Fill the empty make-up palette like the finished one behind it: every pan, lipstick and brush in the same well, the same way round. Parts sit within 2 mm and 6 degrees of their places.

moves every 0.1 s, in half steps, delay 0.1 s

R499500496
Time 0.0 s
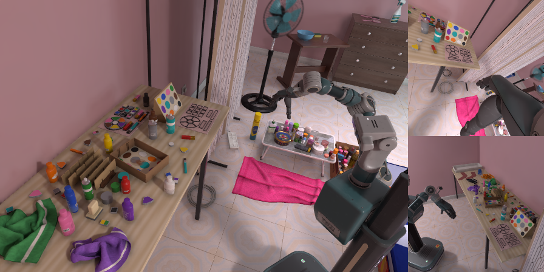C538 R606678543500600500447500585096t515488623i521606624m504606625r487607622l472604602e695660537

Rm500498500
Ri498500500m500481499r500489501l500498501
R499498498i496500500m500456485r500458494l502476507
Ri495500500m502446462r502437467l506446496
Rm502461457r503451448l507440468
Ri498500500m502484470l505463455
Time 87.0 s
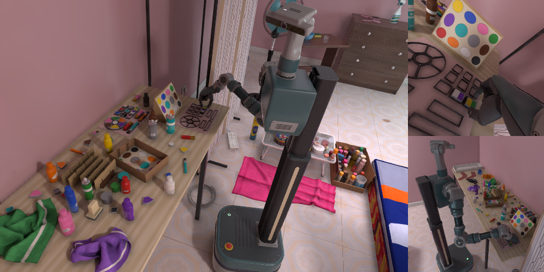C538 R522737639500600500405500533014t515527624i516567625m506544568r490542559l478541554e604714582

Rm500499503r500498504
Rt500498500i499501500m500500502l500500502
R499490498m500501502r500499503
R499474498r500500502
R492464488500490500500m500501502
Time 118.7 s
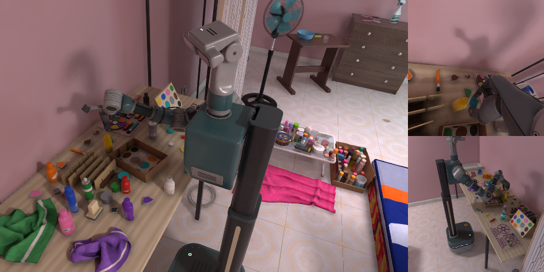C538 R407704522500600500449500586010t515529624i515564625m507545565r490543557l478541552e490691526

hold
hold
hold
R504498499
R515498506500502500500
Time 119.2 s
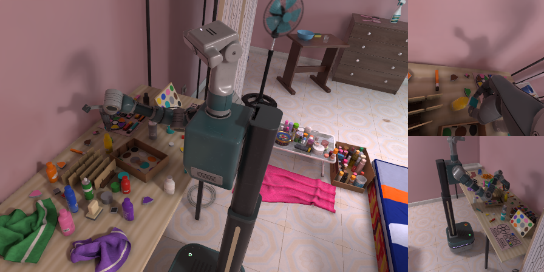C538 R407704522500600500449500586010t515529624i515564625m507545565r490543557l478541552e491691525

R530500515500506500500
R549500528502510499500
R565500537502512499500
R581502547500516500500
R592502556500518500500
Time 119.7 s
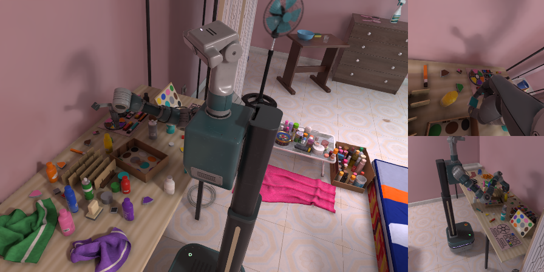C538 R418704529500600500455500590010t515529624i515564625m507545565r490543557l478541552e498693529

R597502563500520500500
R597502565499520498500e589496538
R596504567499522498500
R595502570499520498500
R594502572500520500500
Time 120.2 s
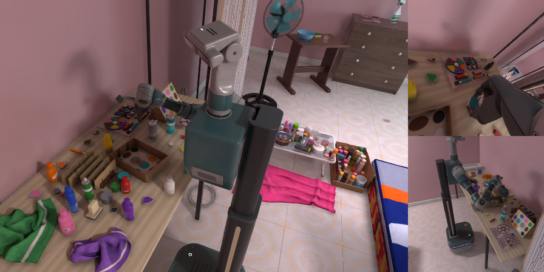C538 R442705546500600500472500596010t515529624i515564625m507545565r490543557l478541552e520693538

R592502573500520500500
R588502576502520499500
R586502581501520497500
R583502584501520497500e582470513
R581504585500520500500e576472506
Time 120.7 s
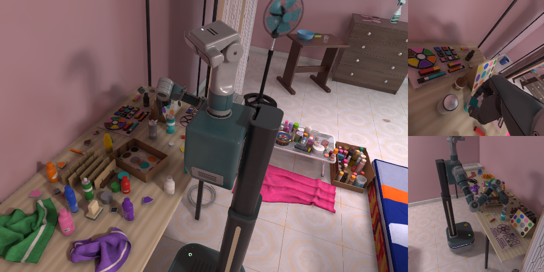C538 R465705566500600500489500599010t515529624i515564625m507545565r490543557l478541552e543689543

R577508586500520500500e567478499
R573516587500520500500
R569530587502520499500
R567542587502520499500
R563550587502518499500
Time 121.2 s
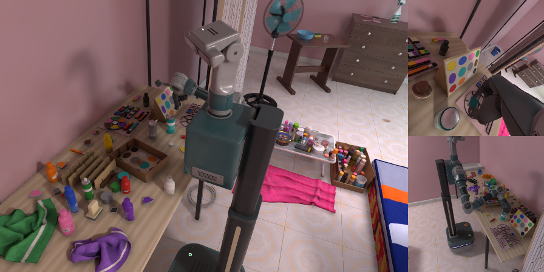C538 R483710589499600500506500600010t515529624i515564625m507545565r490543557l478541552e559684542

R561550587502518499500e518500492
R558550586502518499500e510496499
R557548589502516499500
R552548586502516499500
R549544583502516499500
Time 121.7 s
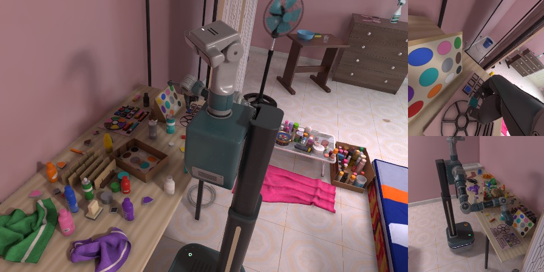C538 R498723612500600499521501598010t515529624i515564625m507545565r490543557l478541552e563684540

R544538574502514499500
R538534563502512499500
R528532547502508499500
R519530532502506499500
R509524516
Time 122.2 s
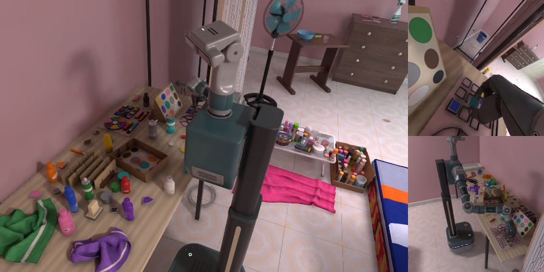C538 R508733629500600500531500595010t515529624i515564625m507545565r490543557l478541552e558684542

R504518505
R499510498
R501504497
hold
R501500497
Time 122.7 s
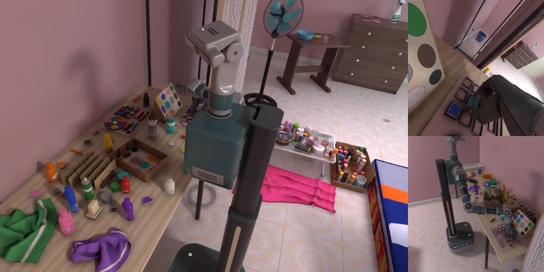C538 R509736630500600500532500595010t515529624i515564625m507545565r490543557l478541552e556685542

hold
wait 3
R499496498
hold
hold
hold
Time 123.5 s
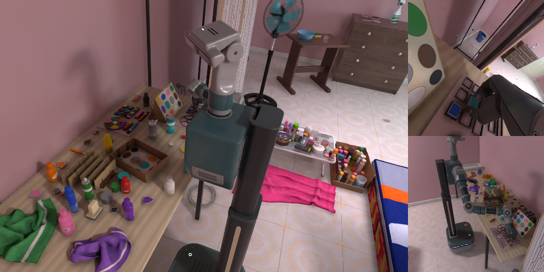C538 R508737630500600500532500595010t515529624i515564625m507545565r490543557l478541552e556685543

R504498501
R510498505
R511498507
R508498504t500507498m500500499
hold
hold
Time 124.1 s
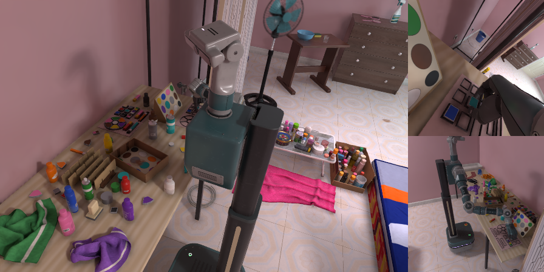C538 R510737632500600500532500595010t515529624i515564625m507545565r490543557l478541552e556685543

hold
R502498499
R504500499
R504502499500502500500
R504504499
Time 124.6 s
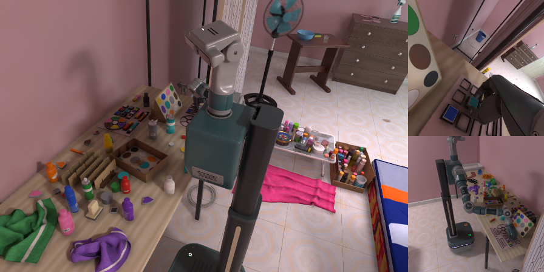C538 R510737632500600500532500595010t515530624i515565625m507545564r490543557l478541552e556685543

R501504497
R501506497
hold
R501504497
hold
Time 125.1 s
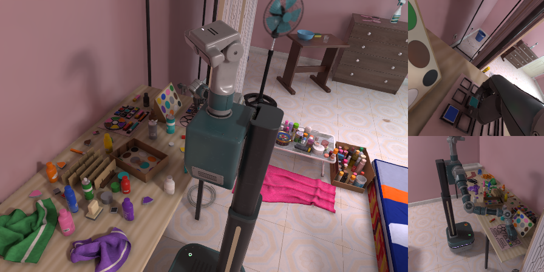C538 R510738632500600500533500594010t515530624i515565625m507545564r490543557l478541552e555685543

hold
hold
Rt500503499i500497499
Rt500501500i500501500
Rt500499500
Rt500499500i500502500
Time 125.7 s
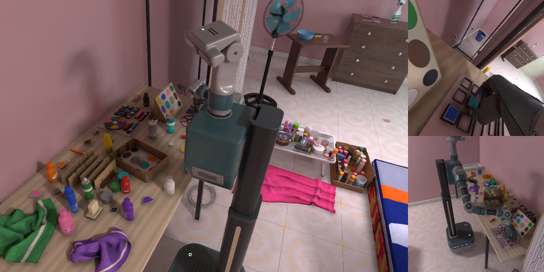C538 R510739632500600500533500594012t515529624i515565625m507545564r490543557l478541552e555685543

Rt500498500i500502500
Rt500498500i500502500
Ri500501500
Rt500498500i500501500m500499503r500499502l500499502
Rm500499506r500500504l500500503
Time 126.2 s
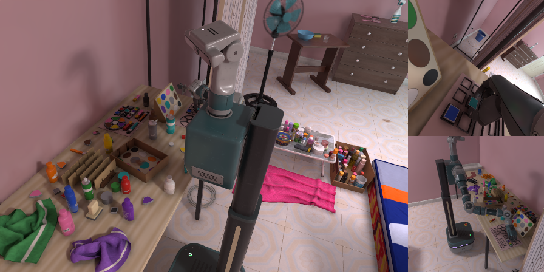C538 R510739632500600500533500594015t514526624i515568625m507545564r490543557l478541552e555685543

R501496497t501498500i500501500m499499507r500500504l500499503
Rm499500506r500500504l501498503
Rm500499503l501498503
R501496497m500500502l501499503
R501494497m500500502r500500502e502492506
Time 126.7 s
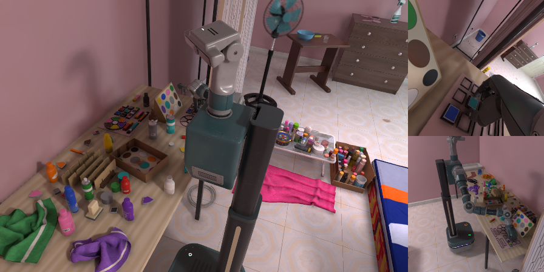C538 R510739632500600500533500594017t515524624i515569625m506543573r490542563l479539557e555685543

R501492497i500500501l500500502
R501492497r500499501
R499490496r500499501
R499486498
R501486497r500499501
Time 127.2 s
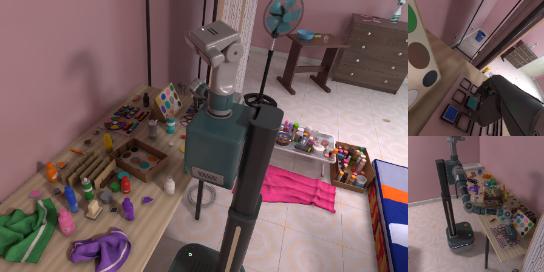C538 R510737632500600500533500594017t515524624i515570626m506543574r490541565l479539559e556684543

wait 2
R501498497
hold
R501490497t500501500
R501474496501498502500
R491462486501492502500
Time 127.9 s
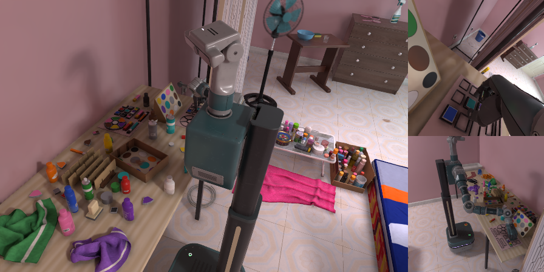C538 R510736632500600500533500594017t515524624i515570626m506543574r490540566l479539559e556683544

R475458468500480500500
R456458449500466500500
R441458435500452500500
R430460424500444500500
R427458419498442501500
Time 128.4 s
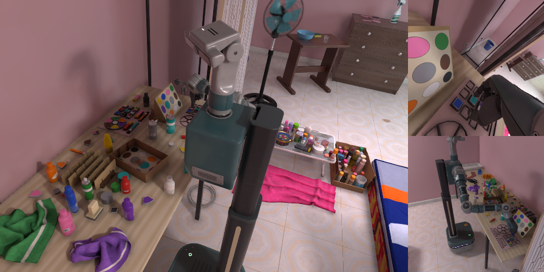C538 R502726624500600500511500599016t515525624i515570626m506543574r490540566l479539559e562682542

R429458418498442501500e523484499
R431456418499442503500e518480504
R430458416501440502500
R431458413499440503500
R433458413498442501500
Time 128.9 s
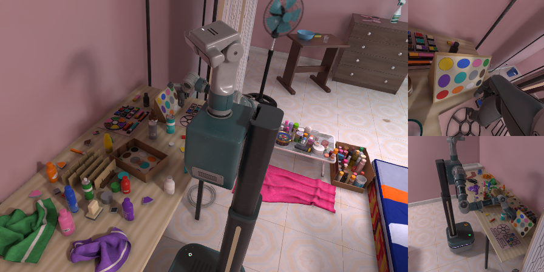C538 R484716603500600501461499592016t515525624i515570626m506543574r490540566l479539559e568678542

R435458412498442501500
R436464408500440500500
R437476405501440502500e491474518
R440488402499440503500
R443496399498438501500
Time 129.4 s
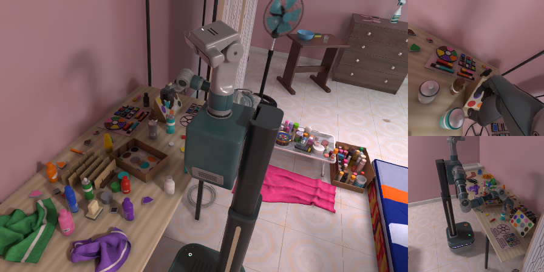C538 R467707581501600501420500560016t515525624i515570626m506543574r490540566l479539559e566673546

R444502396498438501500
R446504394499440503500
R449504392499440503500
R455504391498440501500
R457506390498442501500
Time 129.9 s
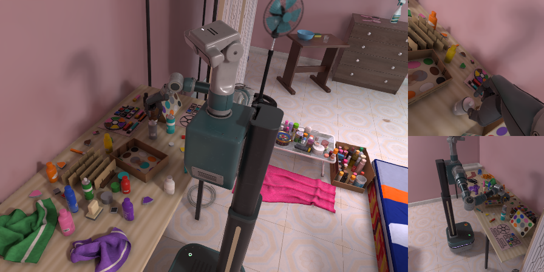C538 R453708555500600501401500511016t515525624i515570626m506543574r490540566l479539559e559668551

R459506389499444503500
R463506388499444503500
R468506386500444500500
R470506385500444500500
R472506385500444500500
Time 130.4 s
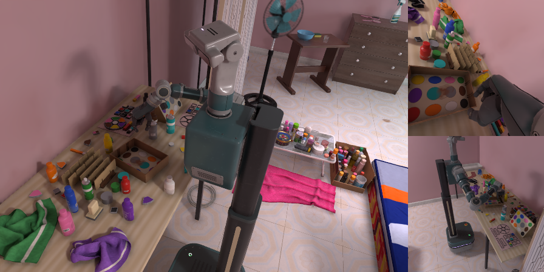C538 R444710527500600501408500461016t515525624i515570626m506543574r490540566l479539559e544677550

R474506384498446501500
R478506383498446501500
R480506384498448501500
R482506384500448500500
R484506383500448500500
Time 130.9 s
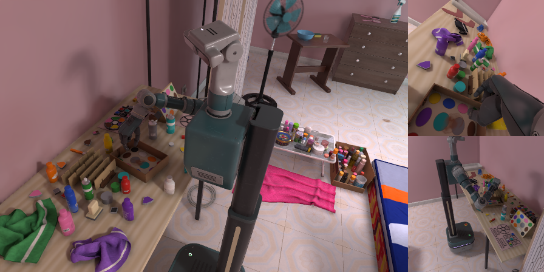C538 R437712498500600500436500423016t515525624i515570626m506543574r490540566l479539559e523687544

R487506384500448500500
R489508384500450500500
R489508384500450500500
R489510384498450501500
R490516387498452501500
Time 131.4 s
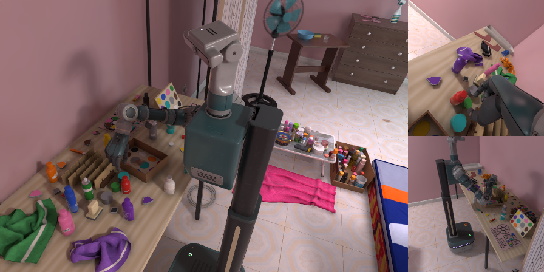C538 R433714469500600501477501403016t515525624i515570626m506543574r490540566l479539559e501692531

R491534398500458500500
R494554411501464502500
R495566428501470502500
R497562440498474501500
R497554453500480500500
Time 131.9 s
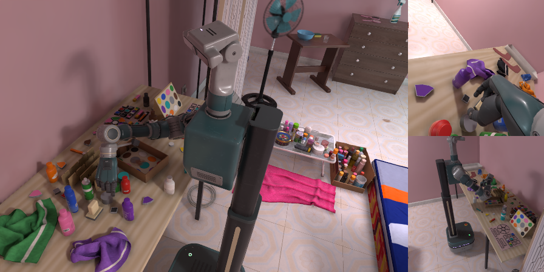C538 R431724445500600501512501401016t515525624i515570626m506543574r490540566l479539559e487695515

R499546465500486500500
R499538479501492502500
R501526489
R501516496
R501508497
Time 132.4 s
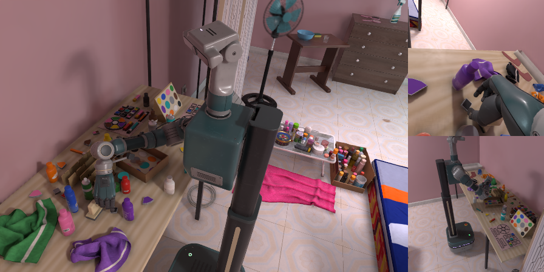C538 R430735437500600500524500403016t515525624i515570626m506543574r490540566l479539559e484698508

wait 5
R502500499
hold
hold
R501500497
hold
hold
R502502499500510500500
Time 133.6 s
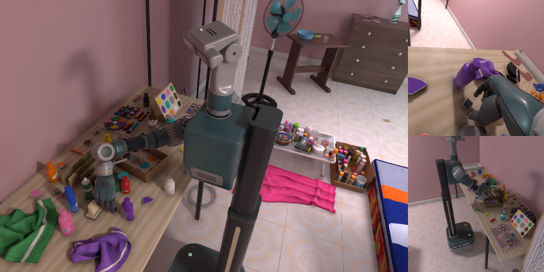C538 R430736437500600500524500403016t515525624i515570626m506543574r490540566l479539559e485698508

R504504501500520500500
R505506503500528500500
R505506503500526500500
R503508501500516500500
R502510499500506500500
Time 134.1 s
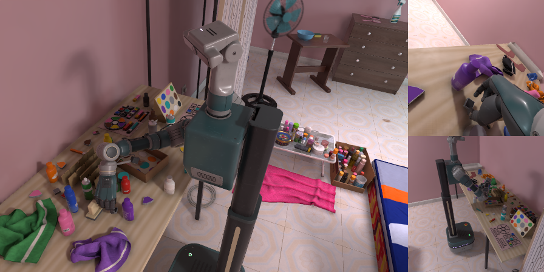C538 R431737438500600500508500400016t515525624i515570626m506543574r490540566l479539559e489700510

R499512498
R501512497
R501512497
R501512497
R501512497
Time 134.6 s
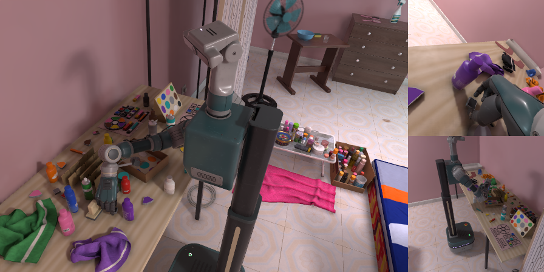C538 R431740438500600500505500400016t515525624i515570626m506543574r490540566l479539559e491701510

R501512497
R501512497
R502500499
Ri499500500
hold
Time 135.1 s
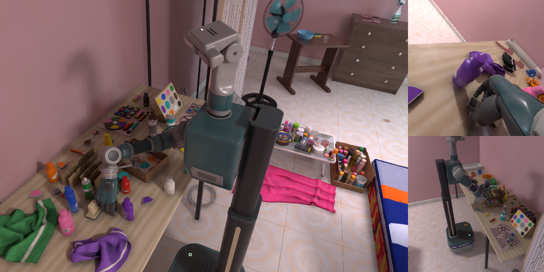C538 R431742438500600500505500400016t515525624i515569626m506543574r490540566l479539559e491702509

R501500497
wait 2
Rt499502501i500495500
R501498497t500504501i501494500
Rt500504500i501493500
Rt500506500i501493500
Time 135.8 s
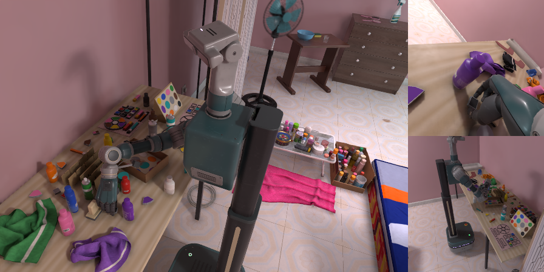C538 R431742438500600500505500400013t515527625i515565626m506543574r490540566l479539559e491702509

Rt500504499i500496499
Rt501508498i501492497m500500497r500500498l500501498
Rt501509497r500500497l501500497
Rt501510498i501491498m500500497l501500497
Rm500500497r500500497l501501498
